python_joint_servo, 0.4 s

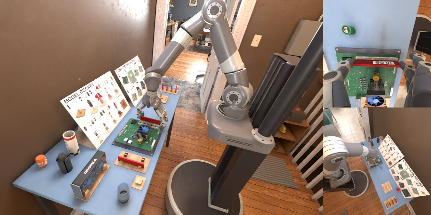R joints 24 30 31 124 -39 40 -162, 490 21 71, -2 -1 -100, -100 0 2, 126, tips 0 -77 176, 30 95 176, 0 72 179, -30 94 176. Torso joints 735. Base. Camera 283 764 672, 16 -82 -55, -96 -26 11
arm.servo_j([0.423, 0.524, 0.544, 2.166, -0.677, 0.690, -2.827])
arm.gripper.move(0.126)
arm.move_thumb(0.000, -0.077, 0.176)
arm.move_index(0.030, 0.095, 0.176)
arm.move_middle(0.000, 0.072, 0.179)
arm.move_ring(-0.030, 0.094, 0.176)
torso.move(0.735)
base.move(0.000, 0.000, 0.000)

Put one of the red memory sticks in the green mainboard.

arm.servo_j([0.518, 0.557, 0.615, 2.173, -0.694, 0.671, -2.845])
arm.gripper.move(0.111)
arm.move_thumb(0.000, -0.045, 0.178)
arm.move_middle(0.000, 0.025, 0.177)
